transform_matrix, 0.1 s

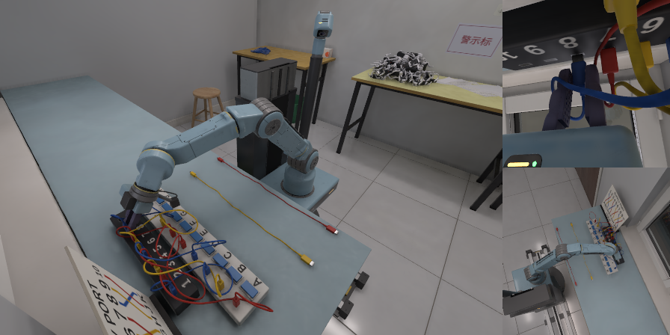R -14 -720 63, -1 -60 -80, 100 0 -1, 15. Base. Camera 478 -782 555, -55 58 -60, 72 70 2
matrix: -0.007 1.000 -0.005 -0.014 0.803 0.003 -0.596 -0.720 -0.596 -0.008 -0.803 0.063; gripper: 0.015
base: 0.000 0.000 0.000

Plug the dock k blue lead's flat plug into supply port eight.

matrix: -0.007 1.000 -0.004 -0.014 0.804 0.003 -0.595 -0.720 -0.595 -0.008 -0.804 0.053; gripper: 0.008
